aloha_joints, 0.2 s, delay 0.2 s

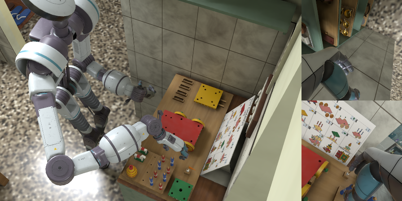R joints 75 57 -78 112 39 -72 69, 686 -260 1003, 1 -2 -100, 99 -15 1, 61, tips 21 18 153, 34 99 155, 9 100 154. L joints -4 2 -17 106 132 99 156, 332 275 711, -44 83 -34, -71 -9 70, 56, tips 22 -19 153, 30 -96 155, 6 -96 154. Torso joints 558. Base. Camera 834 -949 2585, -19 50 -84, 95 31 -3
[-0.072, 0.042, -0.291, 1.857, 2.312, 1.736, 2.729, 0.47, 0.022, -0.019, 0.153, 0.030, -0.096, 0.155, 0.006, -0.096, 0.154, 1.309, 0.999, -1.362, 1.957, 0.687, -1.249, 1.206, 0.51, 0.021, 0.018, 0.153, 0.034, 0.099, 0.155, 0.009, 0.100, 0.154, 0.558, 0.000, 0.000, 0.000]

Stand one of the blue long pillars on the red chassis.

[-0.071, 0.042, -0.292, 1.859, 2.311, 1.736, 2.729, 0.47, 0.022, -0.020, 0.153, 0.030, -0.096, 0.155, 0.006, -0.096, 0.154, 1.301, 1.048, -1.350, 1.959, 0.724, -1.201, 1.168, 0.26, 0.021, 0.032, 0.153, 0.034, 0.083, 0.155, 0.009, 0.082, 0.154, 0.557, 0.000, 0.000, 0.000]
